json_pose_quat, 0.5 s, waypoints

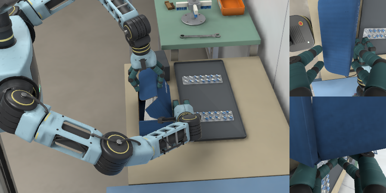R 586 -4 861, 10 90 -43, 5 42 90, 0, tips 18 -5 130, 19 8 131, -19 6 131, -19 -6 131. L 480 22 981, 13 -3 -99, 97 -18 13, 59, tips 19 38 131, 19 -38 131, -19 -38 131, -19 38 131. Base. Camera 227 -1233 1961, 15 76 -63, 98 -21 -3
{"right": {"position": [0.586, -0.004, 0.861], "rotation": [0.030, 0.049, 0.843, 0.534], "gripper": 0.000, "thumb": [0.018, -0.005, 0.130], "index": [0.019, 0.008, 0.131], "middle": [-0.019, 0.006, 0.131], "ring": [-0.019, -0.006, 0.131]}, "left": {"position": [0.480, 0.022, 0.981], "rotation": [0.050, 0.768, 0.637, 0.040], "gripper": 0.059, "thumb": [0.019, 0.038, 0.131], "index": [0.019, -0.038, 0.131], "middle": [-0.019, -0.038, 0.131], "ring": [-0.019, 0.038, 0.131]}, "base": [0.000, 0.000, 0.000]}

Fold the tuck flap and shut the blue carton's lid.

{"right": {"position": [0.585, -0.004, 0.861], "thumb": [0.018, -0.003, 0.129], "index": [0.019, 0.004, 0.129], "middle": [-0.019, 0.003, 0.129], "ring": [-0.019, -0.002, 0.129]}, "left": {"position": [0.487, 0.022, 0.959], "rotation": [0.110, 0.761, 0.632, 0.093], "gripper": 0.048, "thumb": [0.019, 0.034, 0.131], "index": [0.019, -0.032, 0.131], "middle": [-0.019, -0.033, 0.131], "ring": [-0.019, 0.032, 0.131]}}
